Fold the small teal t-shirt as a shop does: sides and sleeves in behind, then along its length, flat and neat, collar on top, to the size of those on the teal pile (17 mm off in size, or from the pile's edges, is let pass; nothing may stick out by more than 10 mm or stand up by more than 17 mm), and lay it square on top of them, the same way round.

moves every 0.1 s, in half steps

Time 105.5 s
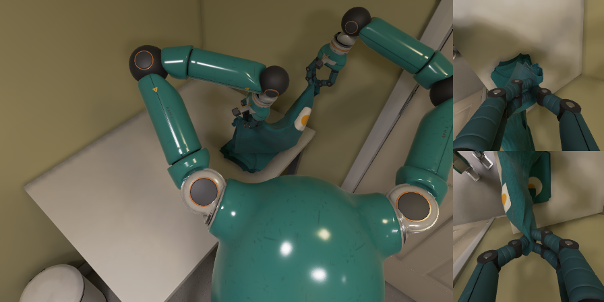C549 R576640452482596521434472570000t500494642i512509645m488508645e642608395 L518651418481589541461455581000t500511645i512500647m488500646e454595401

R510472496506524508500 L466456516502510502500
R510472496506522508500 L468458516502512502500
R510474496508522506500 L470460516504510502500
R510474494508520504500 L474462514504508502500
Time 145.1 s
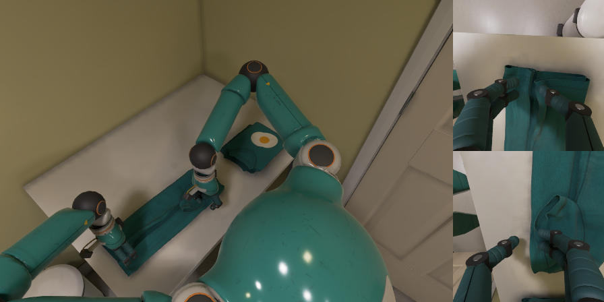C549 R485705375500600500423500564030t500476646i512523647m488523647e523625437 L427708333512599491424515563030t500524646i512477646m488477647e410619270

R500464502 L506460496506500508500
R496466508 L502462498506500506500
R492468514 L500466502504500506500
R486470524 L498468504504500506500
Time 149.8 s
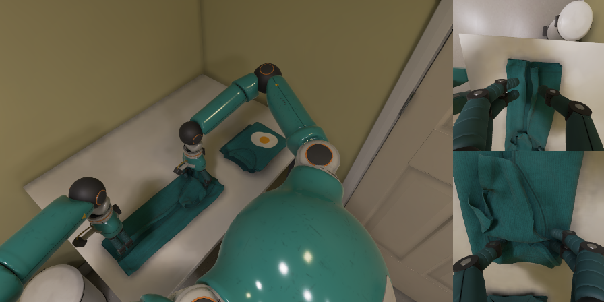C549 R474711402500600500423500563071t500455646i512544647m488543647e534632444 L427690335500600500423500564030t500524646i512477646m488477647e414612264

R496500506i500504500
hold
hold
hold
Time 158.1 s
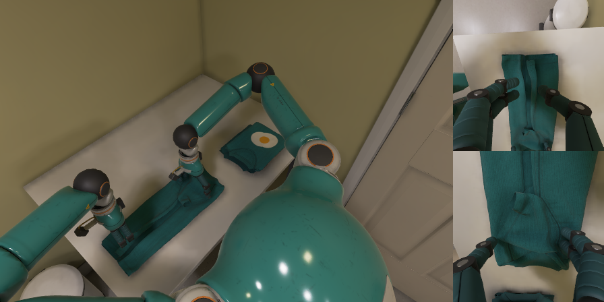C549 R474705392503600498423504564106t500438646i512561647m488561647e528629441 L428689341500600500431500573030t500524646i512477646m488477647e413612269

R500484500e502490498 L506500522500512500500
R500486500500490500500t500501500i500499500m500499500e504490500 L508500524500516500500t500501500i500498500m500498500
R502486500500478502500 L510500528500524500500
R504484500500470502500t500503500i500499500m500499500 L510498534500528500500t500502500i500497500m500497500
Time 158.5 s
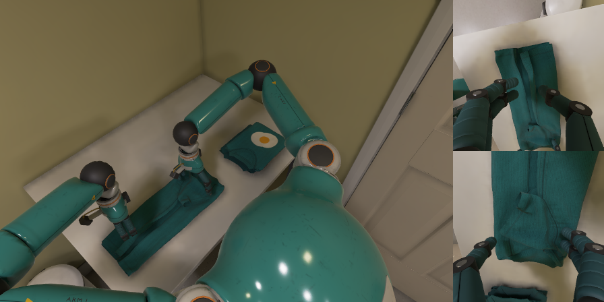C549 R474702392502600498416503555106t500438646i512561647m488561647e529627441 L430689346500600500443500582032t500525646i512476647m488476647e413611275

R508486500500466500500t500509501i500496501m500496501 L512500538500530500500t500502500
R512486500500464500500t500504500i500496500m500496500 L514500542500530500500t500503500i500497500m500497500
R514484498500464502500t500502499 L516500546502530500500i500498500e505496548
R516484498500466502500t500500499i500497499m500497499 L519500550502530500500t500503500i500497500m500497500e507496550
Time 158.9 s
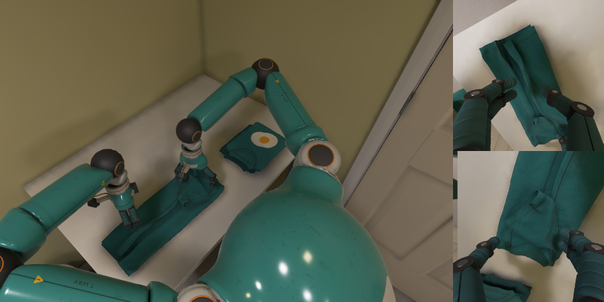C549 R477698392502600499405502530097t500443646i512557647m488557647e531626441 L433689356500600500463500593038t500528646i512473647m488473647e413611285

R518486498500464502500i500497499m500497499 L519500552500532500500i500498500e507500552
R520488498500462500500t500502500i500496500m500496500 L519502554500532500500t500503500i500497500m500497500
R518486500500464500500t500503500i500497500m500497500 L521502556500532500500i500498500
R518488498500464502500t500503500i500496500m500496500 L521502556500532500500t500503500i500497500m500497500
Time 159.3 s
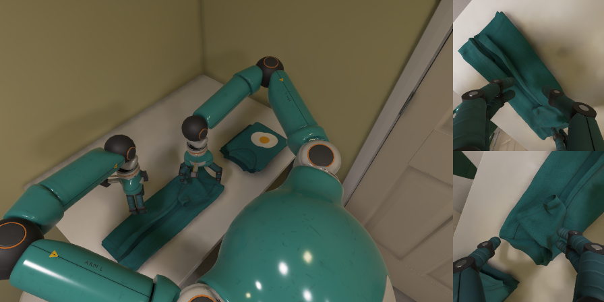C549 R481695392501600500400501503091t500445646i512553647m488553647e534625442 L438690368500600500487500599044t500531646i512470647m488470647e415612297

R518490498500464502500t500503500 L521500558500532500500
R518494498500464500500t500503500i500495500m500495500 L521500556500532500500t500503500i500497500m500497500
R516496500500464500500t500503500e512494502 L519502554500532500500
R514496500500466500500t500503500i500496500m500496500 L519502552502530500500t500502500i500498500m500498500
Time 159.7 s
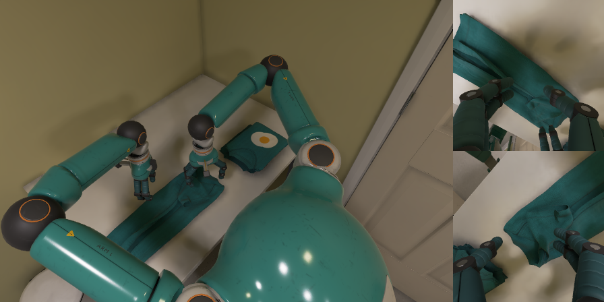C549 R484694391500600500403500475083t500449646i512548647m488548647e538624443 L442690380500600499512501599049t500534646i512468647m488468647e418615310

R512496500500470500500t500503500 L521502548502526500500
R510498500500474500500t500503500i500497500m500497500 L522504546500522500500t500502500i500498500m500498500
R510496500500476500500t500503500 L524504546500522500500
R510496500500476500500t500504500i500497500m500497500 L528504544502522500500t500502500i500498500m500498500
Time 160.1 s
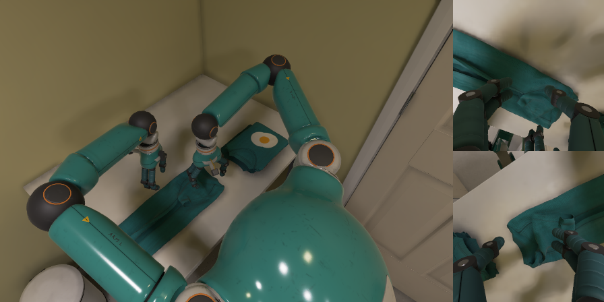C549 R486693391500600500409500458077t500452646i512546647m488546646e540624444 L446691389501600499528501596052t500535646i512466647m488466647e422618320

R508498498500478500500 L530504542502520502500e526504540
R508498498500478500500t500503500i500497500m500497500 L530504540500520502500t500502500i500498500m500498500e528506540
R508498500500478500500t500503500 L530504538500520500500e528506538
R506498500500480500500t500503500i500497500m500497500 L532506536500520500500
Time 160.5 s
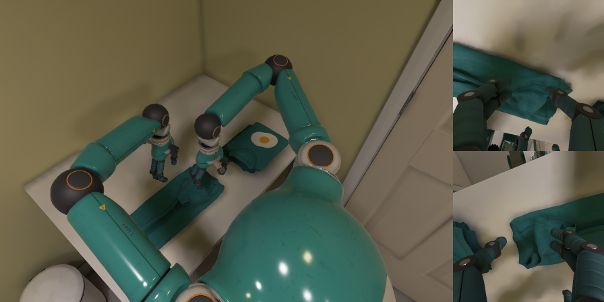C549 R488693391500600500419500442070t500456646i512543647m488543646e541625444 L454692399500600500544500590056t500537646i512464647m488464647e428619329

R506498500500480500500 L530504534502518500500t500501500i500499500m500499500
R506500500500480500500t500508500i500493500m500493500 L530506530500516500500t500501500i500499500m500498500
R506500500498482500500t500502500i500498500m500498500 L528506530500516500500
R506500500498484500500t500507500i500494500m500494500 L528506528500516500500t500501500i500498500
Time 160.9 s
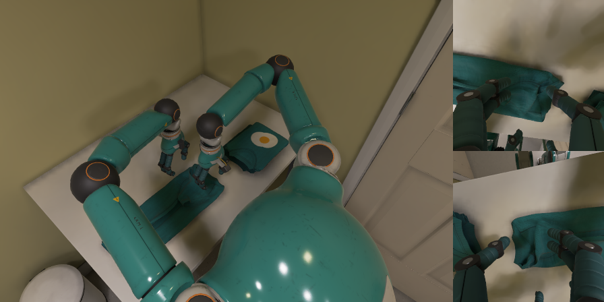C549 R490692391500600500427500432061t500461646i512539647m488539647e542625444 L460693405500600500554500584057t500538645i512464646m488463647e434622336

R504500500500486500500t500499500i500501500m500501500 L526504526500514500500t500501500
R504500500500486500500t500500499i500499500m500499500 L524504524500514500500
R504500500500486500500t500499500i500501500m500501500 L520504520502512500500t500501500
R502500500500490500500 L514504514502508500500
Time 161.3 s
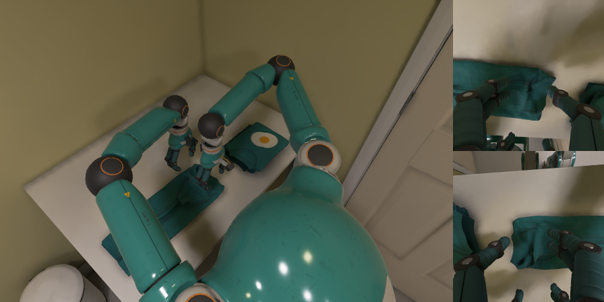C549 R491692391500600500436500423060t500461645i512538647m488538647e543625445 L465694411500600500563500578059t500538645i512462646m488463647e439624341

L508502508
L502500502
hold
hold
L498500500
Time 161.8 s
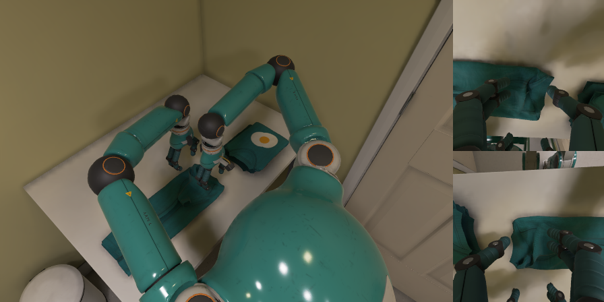C549 R491692391500600500436500423060t500461646i512538647m488538647e543625445 L466694411500600500564500577059t500539645i512462646m488463647e440624342

R498500502 B500501498
R498500502500498500500e500494498 L496500500500498500500 B499502496
R496500500 L494500498 B499503494
R494500500500496500500 L492500498500496500500 B499504492
